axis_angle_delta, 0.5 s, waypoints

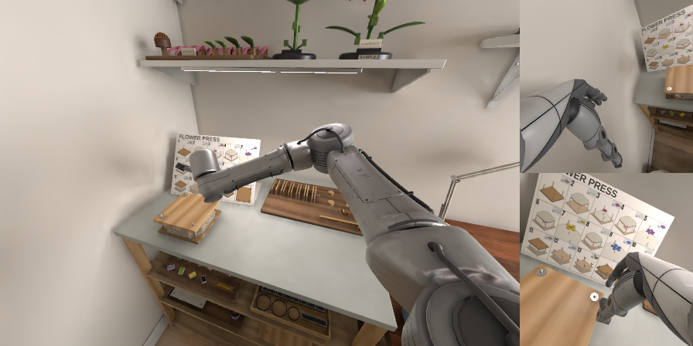R 738 -143 116, 16 15 -98, 70 -71 0, 13, tips 16 30 122, 18 72 124, 7 47 80, -11 43 71. L 604 303 379, 0 0 -100, -100 0 0, 104, tips 9 10 133, 25 -112 135, 6 -113 135, -11 -113 131. Base. Head -27 30. Camera 137 -39 557, 77 -39 -51, -45 -89 0

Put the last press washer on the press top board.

right position: -0.2 -0.1 0.4; rotation: -0.04 0.97 -0.23 0.1; thumb: 0.0 0.0 0.0; index: 0.0 0.0 0.0; middle: 0.0 0.0 0.0; ring: 0.0 0.0 -0.1
left position: 0.0 0.0 -0.1; rotation: 0.98 0.12 0.14 0.1
base: 0.0 0.0 0.0
